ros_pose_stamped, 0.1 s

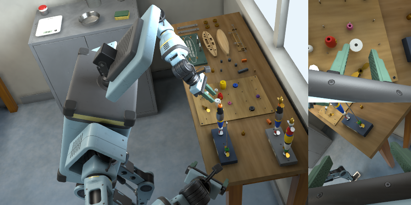R 418 -276 1071, 27 75 -60, 83 -50 -26, 110. L 473 233 942, 61 -15 -78, -25 -97 -1, 37. Base. Camera 392 -972 2126, -12 71 -70, 99 1 -15
right_pose: {position: {x: 0.4183, y: -0.2762, z: 1.0710}, orientation: {x: -0.806, y: -0.390, z: -0.317, w: 0.313}}
right_gripper: {position: 0.1100}
left_pose: {position: {x: 0.4728, y: 0.2330, z: 0.9419}, orientation: {x: 0.935, y: -0.123, z: 0.329, w: 0.037}}
left_gripper: {position: 0.0373}
base: {forward: 0.0000, left: 0.0000, turn_left: 0.000}

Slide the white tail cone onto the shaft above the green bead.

right_pose: {position: {x: 0.4184, y: -0.2763, z: 1.0708}, orientation: {x: -0.806, y: -0.390, z: -0.317, w: 0.313}}
left_pose: {position: {x: 0.4744, y: 0.2394, z: 0.9429}, orientation: {x: 0.935, y: -0.122, z: 0.330, w: 0.036}}
base: {forward: 0.0000, left: 0.0002, turn_left: 0.000}
